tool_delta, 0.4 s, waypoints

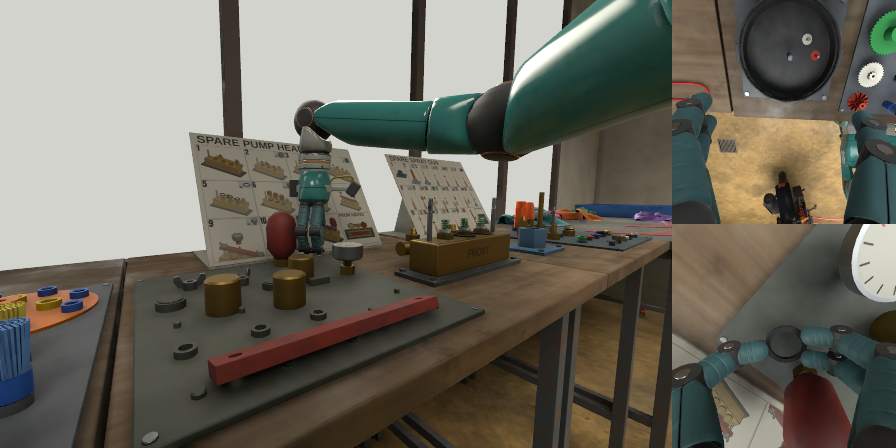R -39 105 529, 0 100 0, -12 0 -99, 27, tips 0 -22 130, 12 22 130, -12 22 130. L -577 -64 -107, 0 100 0, 82 0 57, 126, tips 0 75 145, 12 -74 147, -12 -74 147. Base. Head -34 6. Camera 128, 0 10 99, 100 0 0

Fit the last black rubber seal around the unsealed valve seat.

R527502433500500551498t500501500i500500500m500499500 L500500500500500500500 B500500500 E502501
